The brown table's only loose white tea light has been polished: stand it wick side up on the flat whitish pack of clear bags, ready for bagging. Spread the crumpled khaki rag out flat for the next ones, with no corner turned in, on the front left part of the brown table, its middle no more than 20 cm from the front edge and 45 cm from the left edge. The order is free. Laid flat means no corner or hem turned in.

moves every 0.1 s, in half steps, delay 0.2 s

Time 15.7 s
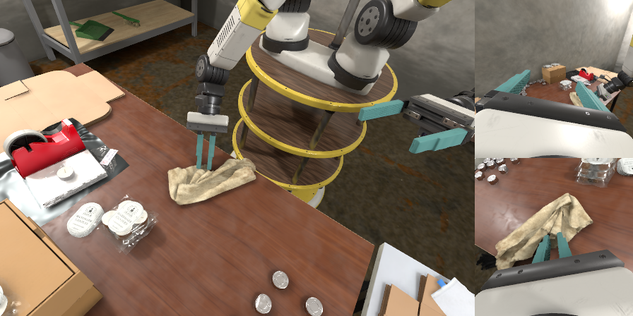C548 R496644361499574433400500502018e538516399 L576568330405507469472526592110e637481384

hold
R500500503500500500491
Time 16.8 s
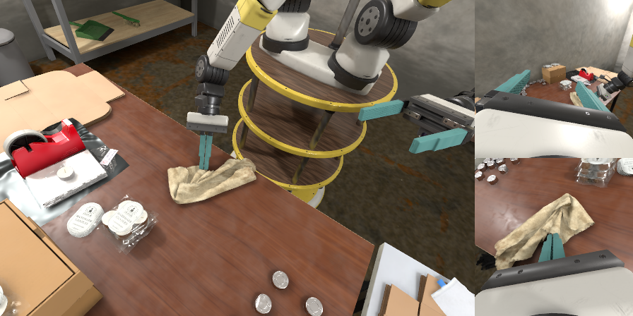C548 R496644361499574433400500502002e537516399 L576568330405507469472526592110e637481384

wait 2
R499484499 L488508508502500496460
R495464494 L472520514505500493460
R488446489500496500500 L454536523506500489460
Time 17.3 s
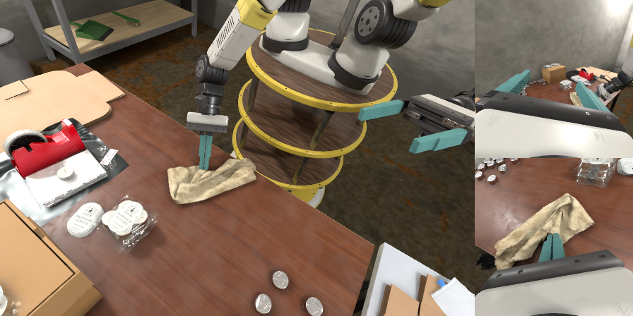C548 R496644361499574433400500502002e537516399 L576568330405507469472526592110e637481384

R484434485500488500500 L438552530509498483460
R477426478500480500500e481454536 L428558533512498481465
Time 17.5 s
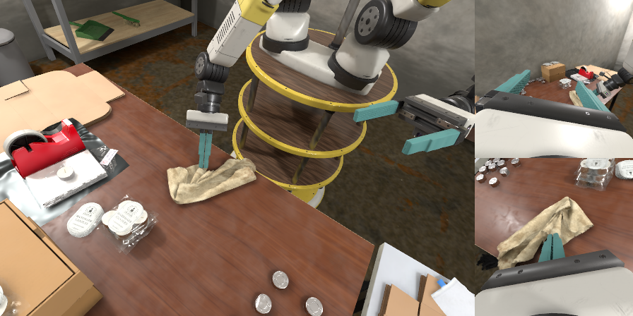C548 R496642360499574433400500502002e538513401 L574569331405509469472526593110e636481384

R469424474500472500500e476464533 L426560535514498479500
R465424470500468500500e466474528 L427562536514498479500
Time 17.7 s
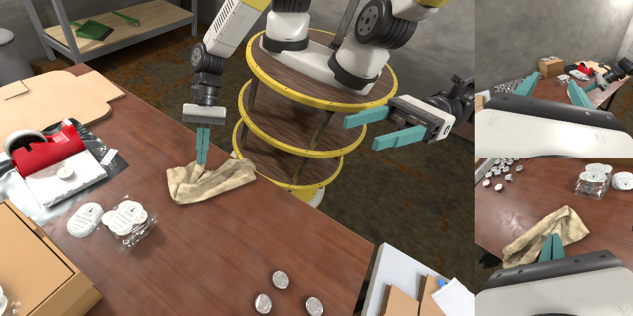C548 R494634358502574433400500498002e536507405 L567576334406517469473523593070e633481383

R462424470500464500500e464486522 L427562536514498479500
R463426471500464500500e464498514 L427560536514498479500
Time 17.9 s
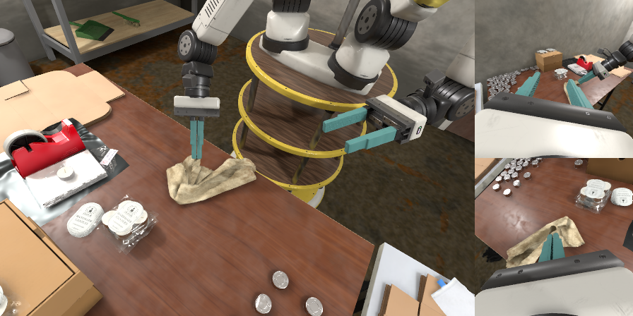C548 R491627356506574433400500490002e534502409 L560581337408523469474521594065e629481382

R465426473499464499500e463508507 L429560535515498478500
R465426473499462499500e460516501 L429560535515498478500
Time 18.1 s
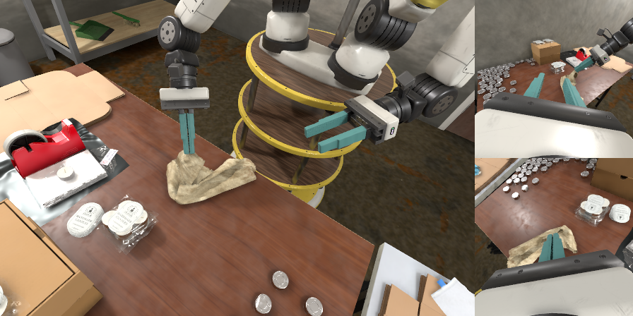C548 R486617351517574435403500474002e530500411 L550590341411534471475517595046e624482380

R462428473500462500500 L429560535512498478500
R462428473500464500500 L427560536511500479500
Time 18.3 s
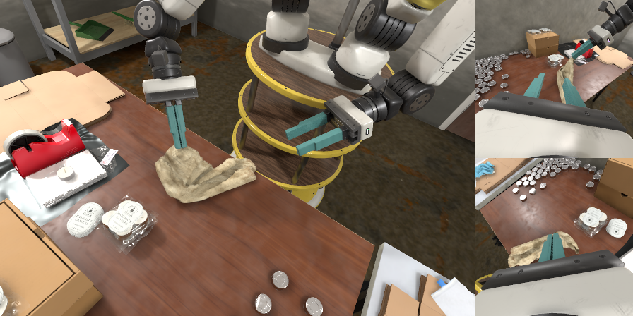C548 R483611348524574438407500464002e527500413 L544595344413540472476515596046e618483378

R466430474497466500500 L429560535514500479500
R474444480497474500500 L429560535514498479500
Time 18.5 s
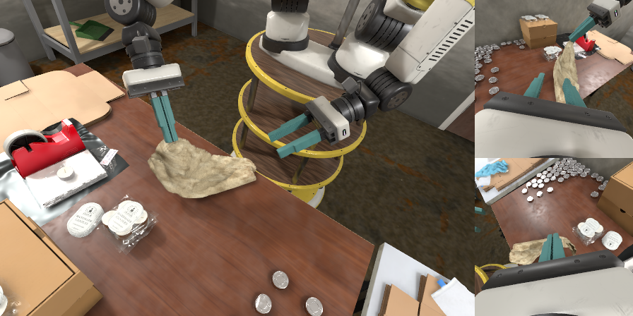C548 R479603345533574442413500451002e522502413 L536602348417549474476511596046e610484376

R481460488499482499500 L429560535514498479500
R492480494499490499500 L432558535512498481500
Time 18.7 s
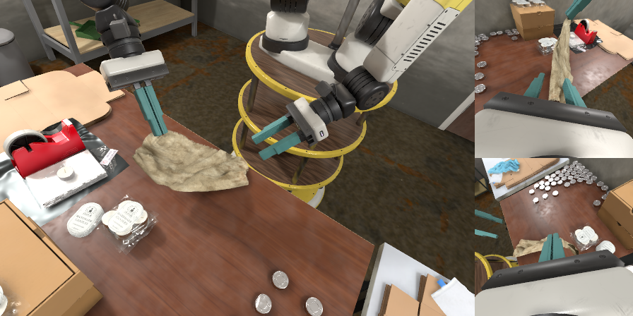C548 R474595342540575447420500439002e517506413 L528609352421556476477509597046e602487375

L438552532511498482500
L455538525508498485500e428518519
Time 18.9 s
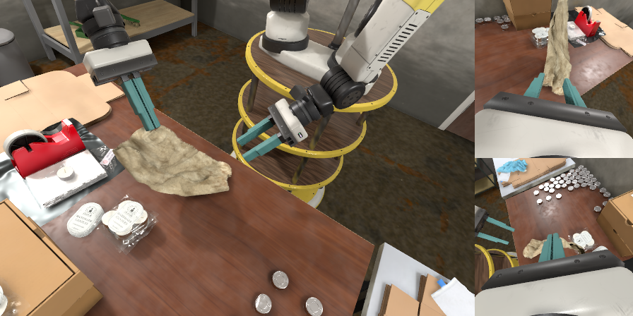C548 R471589340545574451426500432002e513508413 L519616355426564479477505597046e593489375

L471524516505498490500e445510523
L485510508e470506511
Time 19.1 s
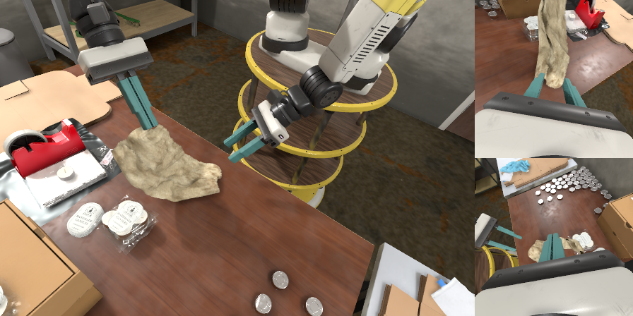C548 R471588339547574452428500430002e512509413 L510624360432571482476501597046e584492376

Le490504501
L503498500
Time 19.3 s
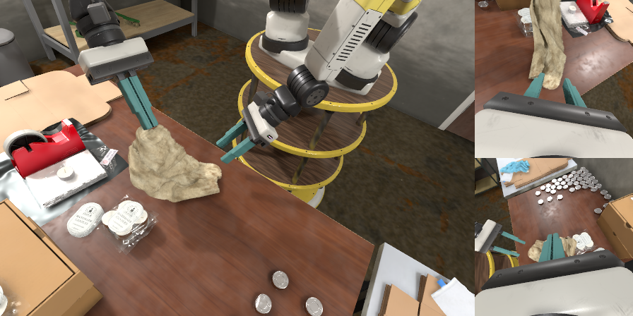C548 R471588339547574452428500430002e512509413 L506627362435574484476500597046e578493379

hold
R501498501
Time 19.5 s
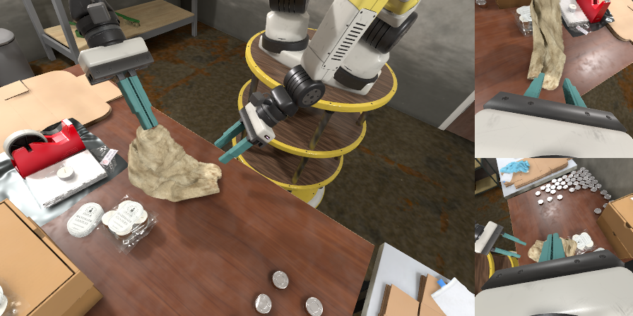C548 R471588339547574452428500430002e512509413 L506628362435574484475500597046e576493379

hold
R503498500
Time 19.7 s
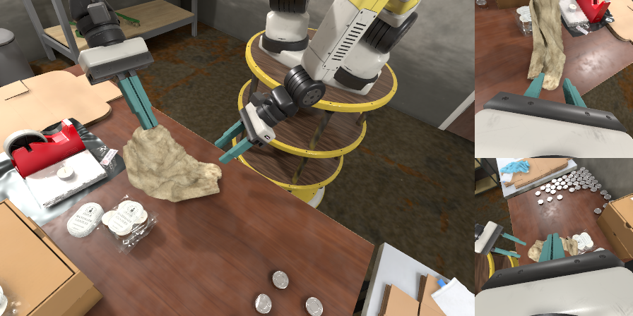C548 R471588339547574452428500431002e512509413 L506628362435574483475500597046e576493379

R504498502 L503496500
R504498502
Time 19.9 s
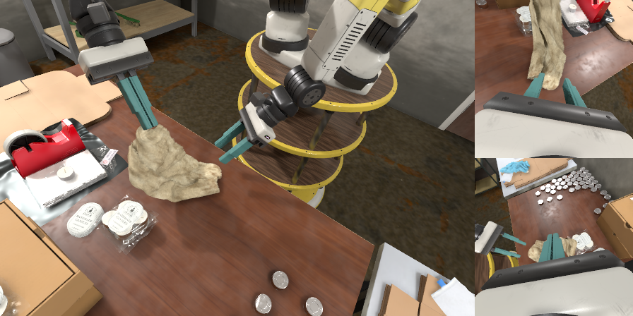C548 R471588339547574452428500431002e512509413 L506628362435574483475500597046e576493379

L503498503
hold
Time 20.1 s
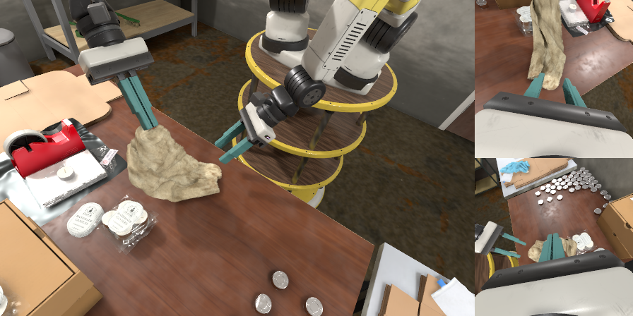C548 R471588339547574452428500431002e512509413 L506628362435574483475500597046e577493379

hold
hold
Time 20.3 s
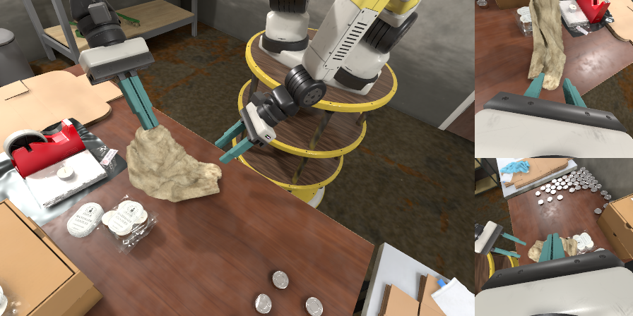C548 R471588339547574452428500430002e512509413 L506627362435574483475500597046e577493379

hold
hold
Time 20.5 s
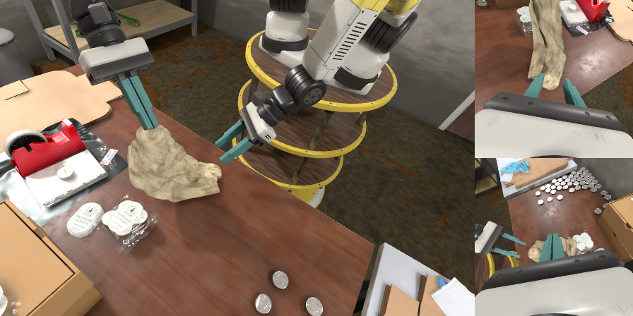C548 R471588339547574452428500430002e512509413 L506627362435574483475500597046e577493380

hold
hold
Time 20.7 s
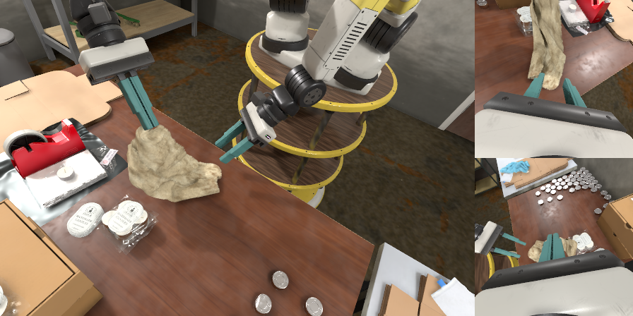C548 R471588339547574452428500430002e512509413 L506627362435574483475500597046e577493379

L497510503500500500472e480510502
L493524504e463520504
R501498501 L490534507e459530497
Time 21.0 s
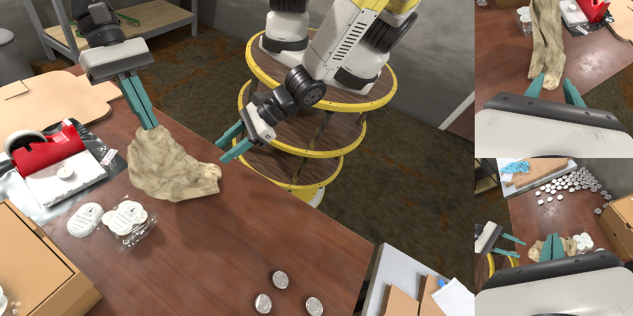C548 R471588339547574452428500431002e512509413 L506627362435574483475500597046e577493379

L490540507e462536491
L493540507500500500500e465538488
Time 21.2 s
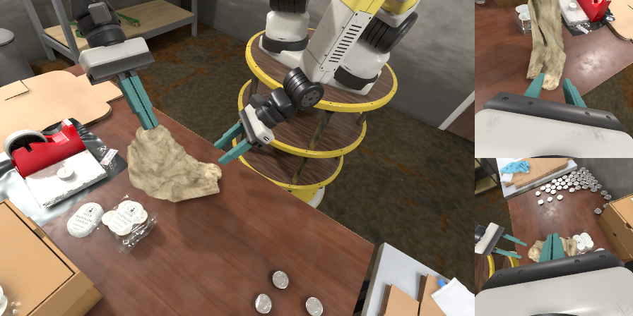C548 R471588339547574452428500431002e512509413 L505630362435574484476500597039e573495380

L494536505
L496530504
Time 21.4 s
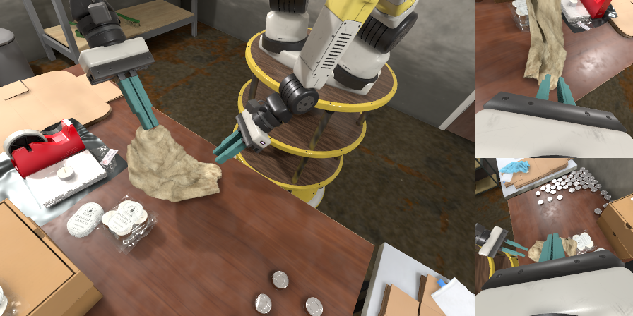C548 R471588339547574452428500431002e512509413 L504633363435574484476500597018e569498379

L499526501
L501524501
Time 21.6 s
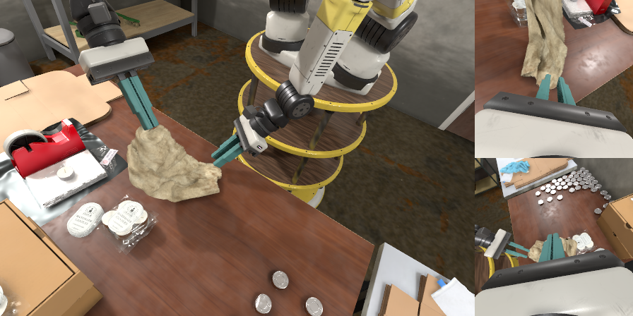C548 R471588339547574452428500431002e512509413 L503639363435574484476500597018e566502378

L501520501
L501510501
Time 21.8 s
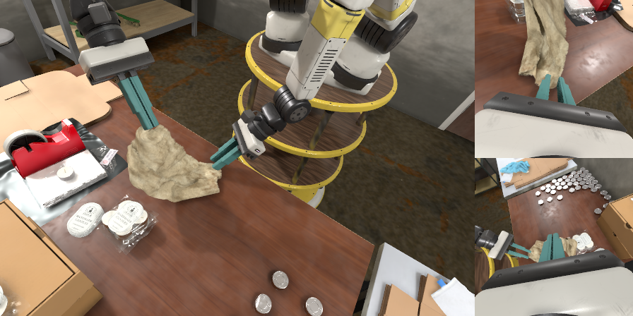C548 R471588339547574452428500431002e512509413 L503642363435574484476500597018e563505377

hold
hold
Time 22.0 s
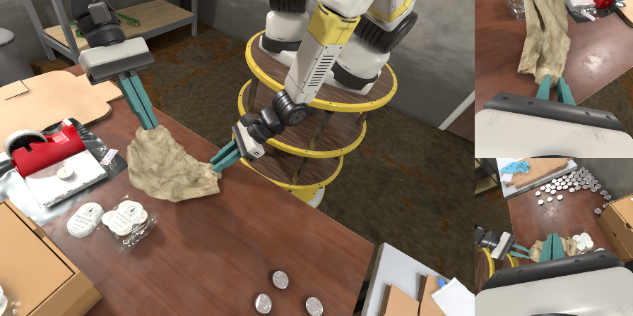C548 R471588339547574452428500431002e512509413 L503644363435574484476500597018e562507377

L503504500501500499491
L503504500501500499491
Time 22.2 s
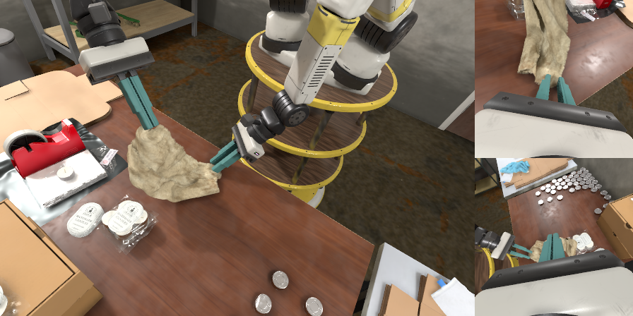C548 R471588339547574452428500431002e512509413 L503644363435574484476500597018e562507377

L503504500500500500491
hold
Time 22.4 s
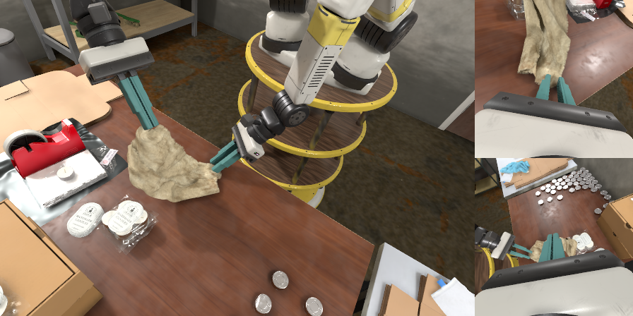C548 R471588339547574452428500431002e512509413 L503644363435574484476500597018e562507377

hold
L503504503501500499495
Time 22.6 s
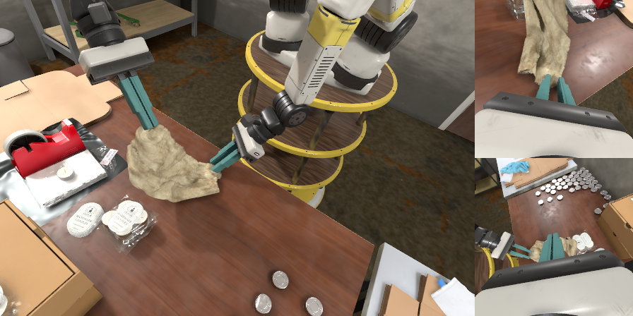C548 R471588339547574452428500431002e512509413 L503644363434574484476500597017e562507376

hold
hold
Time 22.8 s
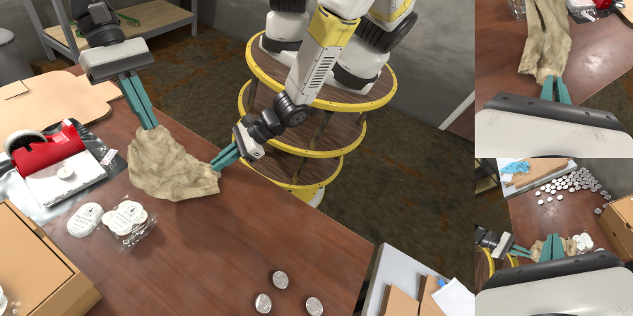C548 R471588339547574452428500431002e512509413 L503644363434574484476500597008e562507376

hold
hold
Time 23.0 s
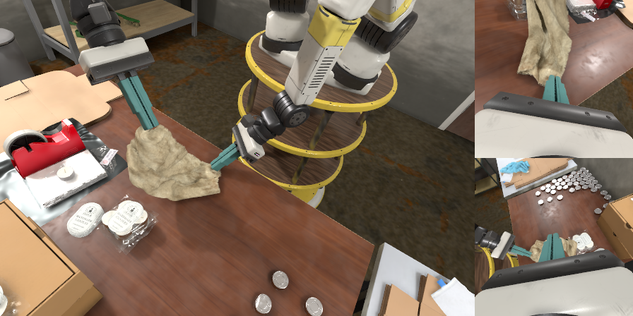C548 R471588339547574452428500430002e512509413 L503644363434574484476500597002e562507376

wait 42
L501490504
L503472503
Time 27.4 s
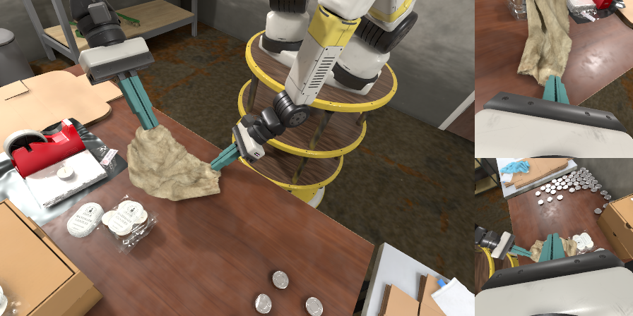C548 R471588339547574452428500431002e512509413 L503644363434574484476500597002e562507376

L503452494499502499500
L508440485500506500500
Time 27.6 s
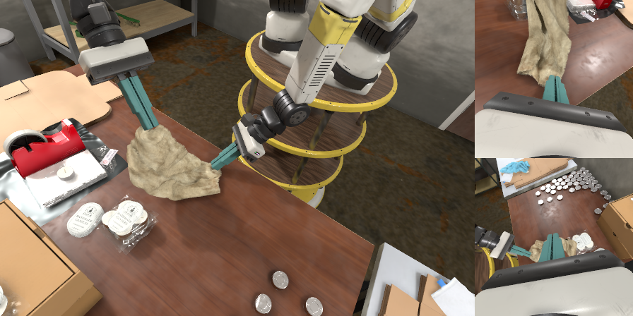C548 R471588339547574452428500431002e512509413 L503643363435574484476500597002e563506377

L516438467500512500500
L522444450500518500500
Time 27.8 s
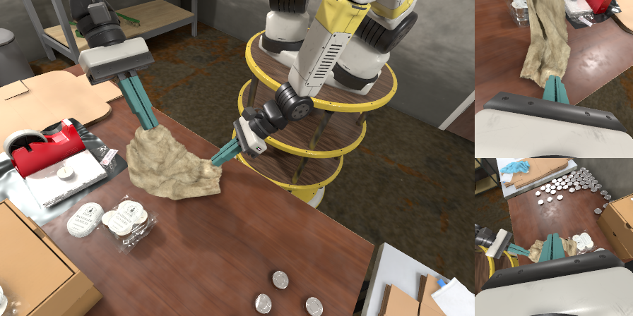C548 R471588339547574452428500430002e512509413 L503637362435574484477500597002e566502378

L524452446503520500500
L522458447503520500500e616506441
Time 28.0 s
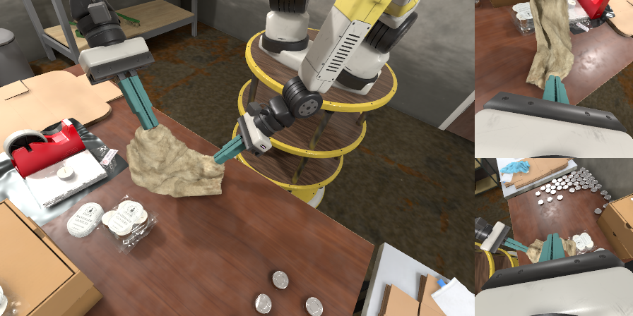C548 R471588339547574452428500430002e512509413 L505630358434574488482500598002e574497377

L522462450500518500500e612518445
L518466454499514501500e585518460
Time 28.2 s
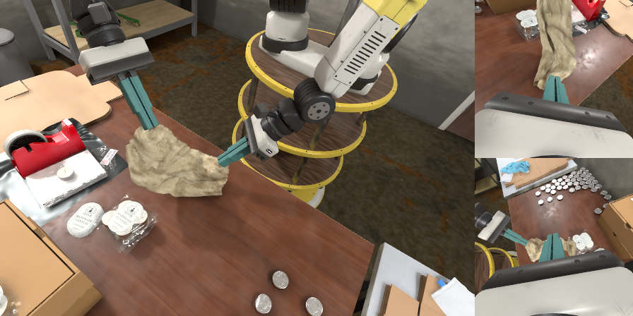C548 R471588339547574452428500431002e512509413 L508625352434575494490499599002e585495372

L516472461499514501500e536506486
L514476468499514501500e494492508
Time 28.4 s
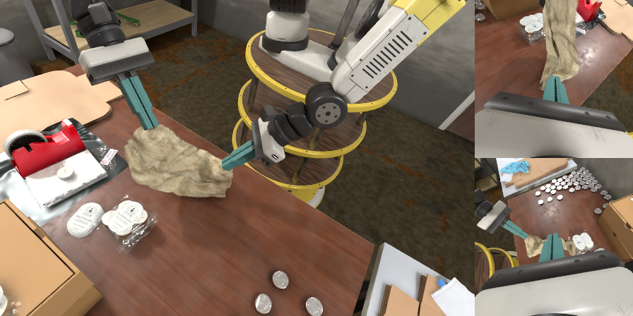C548 R471588339547574452428500431002e512509413 L510621346433575498496500600002e598496367

L519470461500516500500
L524460446500520500500
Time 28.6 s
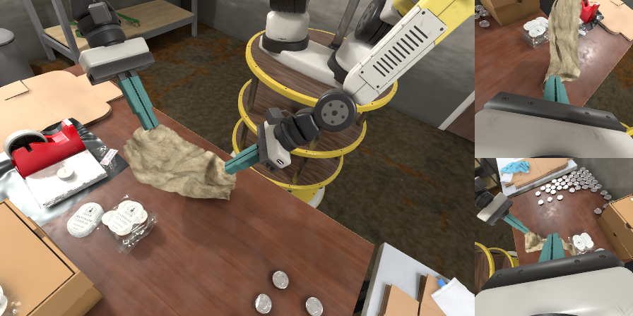C548 R471588339547574452428500431002e512509413 L511618341433574500501500600002e603496365

L529452436500524500500
L530450435500526500500
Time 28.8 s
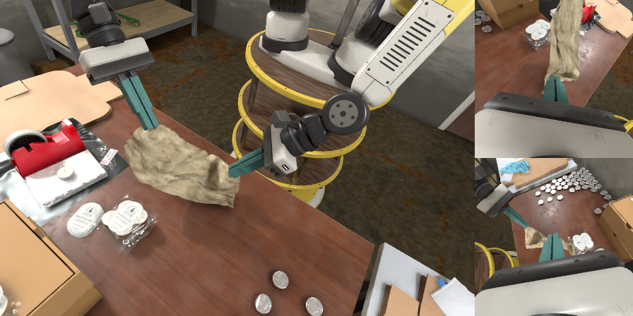C548 R471588339547574452428500430002e512509413 L513615336433574505507500600002e601494367

L530452432500526500500
L530452432500524500500
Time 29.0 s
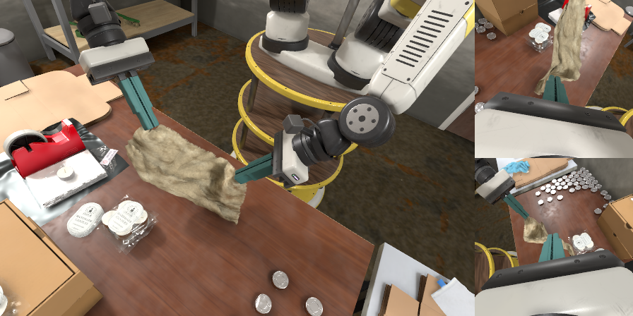C548 R471588339547574452428500430002e512509413 L516611330433574509514500599002e599494368

L532452431500524500500
L530450432500524500500
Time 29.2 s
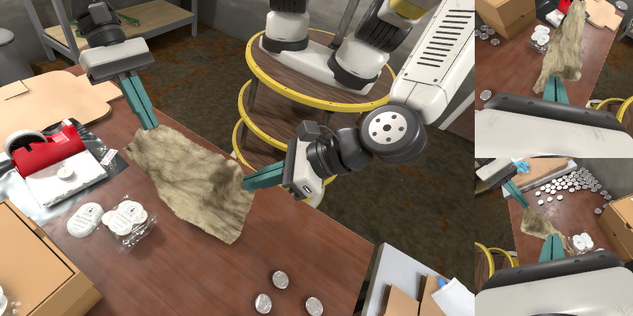C548 R471588339547574452428500431002e512509413 L519605322435574516524500597002e599495367

L529450433500524500500
L530452435500524500500
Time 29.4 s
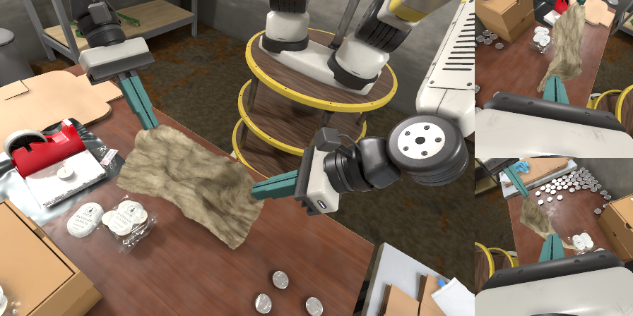C548 R471588339547574452428500431002e512508413 L524599312437574524535500594002e598499364

L524460446500520500500
L516472464500512503500
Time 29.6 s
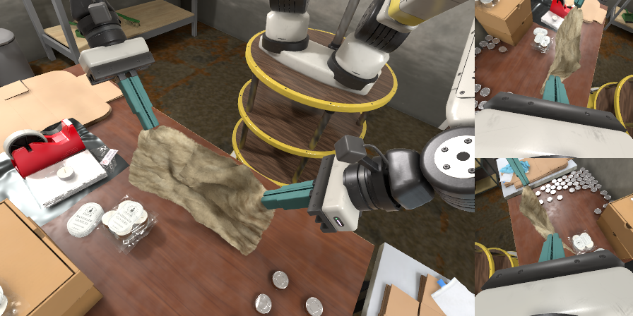C548 R471588339547574452428500431002e512508413 L527593304440575529544500590002e598504361

L509484481500506503500
L503492494
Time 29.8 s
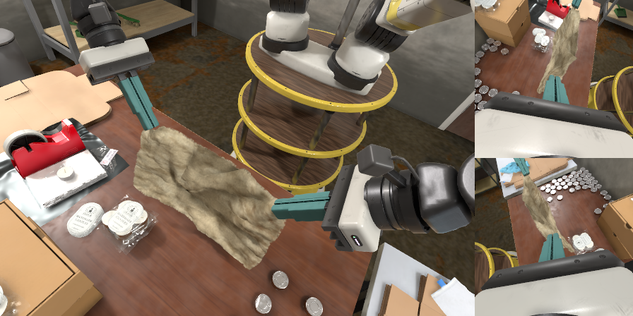C548 R471588339547574452428500431002e512508413 L529590300442575533549499587002e597510356

L497496503500502500500
hold
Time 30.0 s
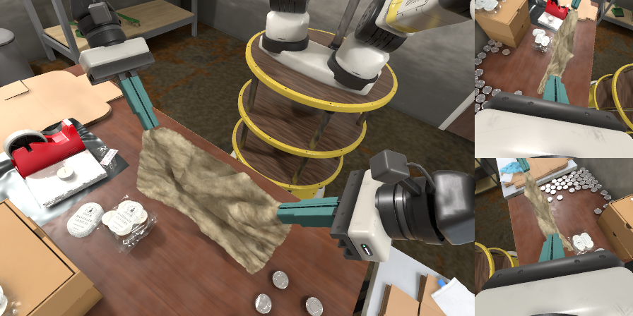C548 R471588339547574452428500431002e512508413 L531588297443574534551500586002e597513354

L500498503
hold
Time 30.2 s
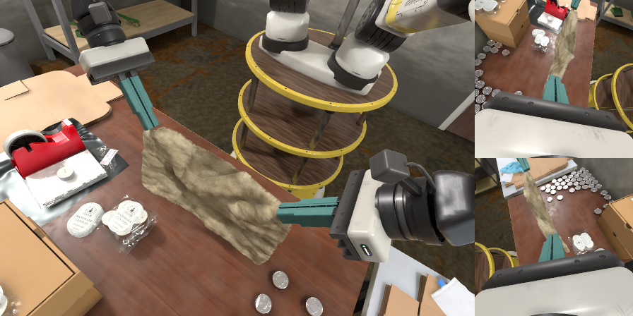C548 R471588339547574452428500431002e512508413 L530588297443574535552500586002e597514354

hold
hold
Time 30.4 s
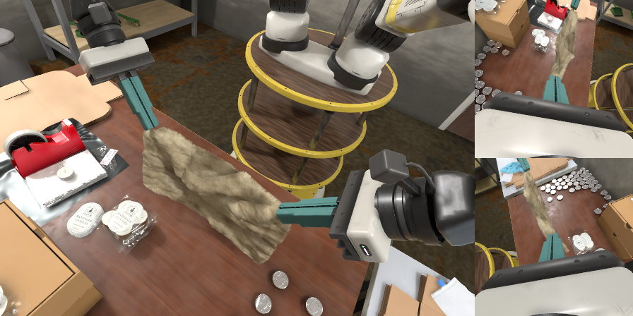C548 R471588339547574452428500431002e512508413 L530588297443574535552500586002e597514354

hold
hold
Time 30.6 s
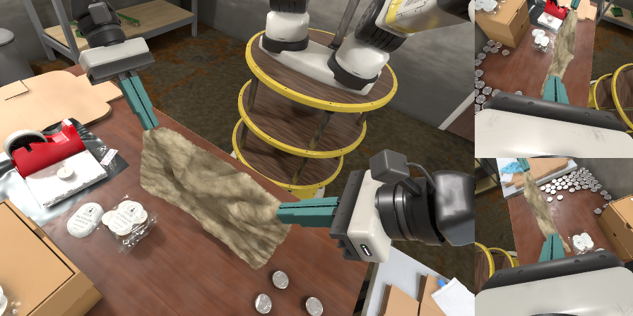C548 R471588339547574452428500431002e512508413 L530588297443574535552500586002e597514354

hold
hold
